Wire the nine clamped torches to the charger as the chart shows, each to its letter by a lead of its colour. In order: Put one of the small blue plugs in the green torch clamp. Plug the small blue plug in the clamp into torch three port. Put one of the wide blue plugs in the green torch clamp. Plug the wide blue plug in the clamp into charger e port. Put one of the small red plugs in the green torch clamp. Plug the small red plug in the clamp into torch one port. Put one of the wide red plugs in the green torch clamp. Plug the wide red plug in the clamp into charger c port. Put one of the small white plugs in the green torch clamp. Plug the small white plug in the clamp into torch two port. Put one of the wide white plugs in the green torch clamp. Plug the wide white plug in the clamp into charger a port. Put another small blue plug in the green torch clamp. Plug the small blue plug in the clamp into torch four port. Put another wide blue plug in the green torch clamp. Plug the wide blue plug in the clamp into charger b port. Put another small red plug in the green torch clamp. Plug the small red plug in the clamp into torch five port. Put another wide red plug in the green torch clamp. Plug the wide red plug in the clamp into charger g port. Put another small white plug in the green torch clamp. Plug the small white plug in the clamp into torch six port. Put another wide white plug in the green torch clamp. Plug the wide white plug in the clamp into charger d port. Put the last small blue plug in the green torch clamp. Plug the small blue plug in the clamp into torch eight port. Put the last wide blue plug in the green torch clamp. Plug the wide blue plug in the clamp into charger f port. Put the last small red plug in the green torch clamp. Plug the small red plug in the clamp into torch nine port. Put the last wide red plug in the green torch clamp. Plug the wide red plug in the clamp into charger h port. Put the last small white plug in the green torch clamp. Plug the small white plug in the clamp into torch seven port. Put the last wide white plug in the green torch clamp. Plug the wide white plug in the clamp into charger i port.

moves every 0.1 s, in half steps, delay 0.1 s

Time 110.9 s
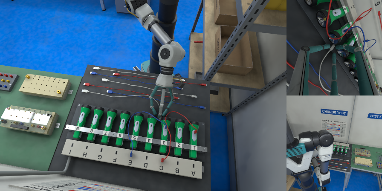C565 R516689310488566426409463481027t500476700i512507699m480511699e488637444

R509508535468498504500t500505500
R508506525476498504500t500506500m502499500
R507504516t500504500
hold
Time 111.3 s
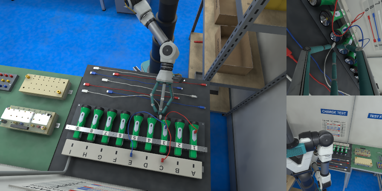C565 R517690314486554417410458487024t500481700i515509700m484509699e485635451

hold
hold
hold
R502504496500488500500t500502499i498499499m502499499
R503512492500478500500t500506498i493496498m507496498
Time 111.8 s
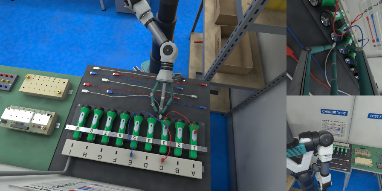C565 R517690315487553416410458487023t500482700i515509700m484509700e485634452

R503518492500478500500t500502500i498499500m502499500
R502520494t500502500i498499500m502499500
R502514498t500499501i502502501m498501501
Ri502501501
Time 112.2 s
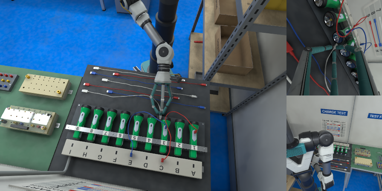C565 R518692313495553416412458479015t500485699i512507699m488507699e479635451

Rt500498501
Rt500500501i498499500m500499501
Rt500503501i495497500m502497501
Rm503497501
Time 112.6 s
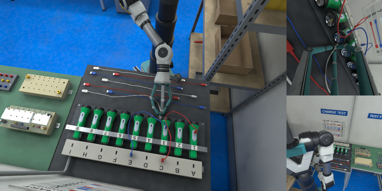C565 R518693313496553415412458478014t500488699i512507700m489508699e479635450

Rt500505500i496497500m504496500
Rt500505500i499500500m504496500
Rt500505500m505496500
Rt500501500i498499499m501499499
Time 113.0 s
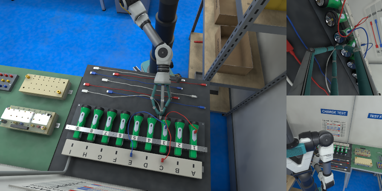C565 R518693313496553415412458478005t500493700i510506700m493505700e479635450

Rt500505498i491495497m507495497
Rt500510496i486492495m512492494
Rt500511496i483491494m515491494
R502500502t500511496
R502494506
R503488514
R503482520
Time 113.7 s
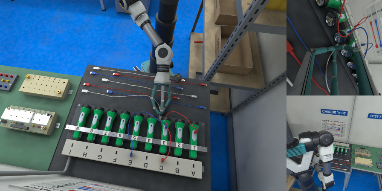C565 R518693313495553415412458478002t500495699i509505700m495504700e479635451

R504478524
R506474526
R506472526t500507497i490494496m510493495
R505476518
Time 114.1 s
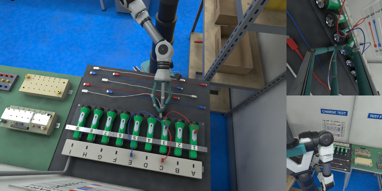C565 R518690316495553416412458478000t500495699i507504699m495504700e479634454

hold
hold
R502496502
hold
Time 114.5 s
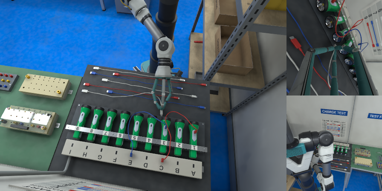C565 R519687318495553416412458478001t500494699i507504699m494504700e479633456

hold
R508472529506492506500e481492517
R514446553513484511500e466484531
R523424560519474517500e456484525
R526418550522470520500e458494501
